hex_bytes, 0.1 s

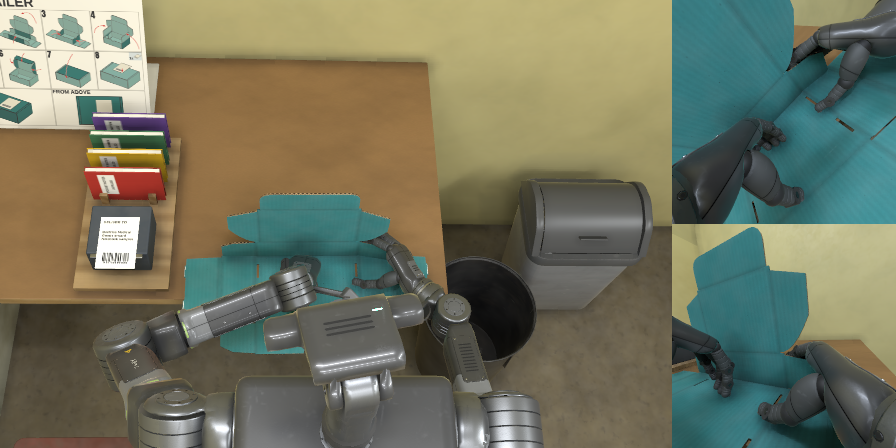R 134 1594 805, -81 52 26, -5 -51 86, 69, tips 27 8 125, 21 92 125, 4 92 125, -12 93 122, -28 94 108. L 24 1599 733, -2 100 -9, -16 -9 -98, 74, tips 15 -3 124, 21 -91 125, 4 -92 125, -12 -91 122, -27 -93 108. Base. Camera 2420, 5 87 49, 100 -5 0

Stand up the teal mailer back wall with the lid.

7FC7FC80C8008008002DF7EC7EC80280080080080080080080080080080080080080080080080080080038B800800800800800800800800800800800800800800800800800800
